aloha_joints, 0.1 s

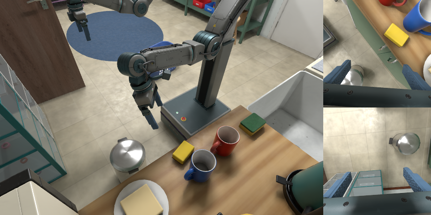R joints 48 0 68 0 -116 0, 725 -240 1084, 0 0 -100, 0 100 0, 110. L joints 48 8 56 -15 -113 -53, 700 398 1030, -20 32 -93, 67 73 11, 110. Torso joints 916. Camera 939 760 1548, -39 -54 -74, -81 58 0
[0.833, 0.147, 0.981, -0.269, -1.971, -0.928, 1.00, 0.835, 0.000, 1.191, 0.001, -2.022, 0.000, 1.00, 0.916]

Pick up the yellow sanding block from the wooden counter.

[0.820, 0.177, 0.944, -0.345, -1.927, -1.138, 1.00, 0.835, 0.000, 1.191, 0.000, -2.022, 0.000, 1.00, 0.916]
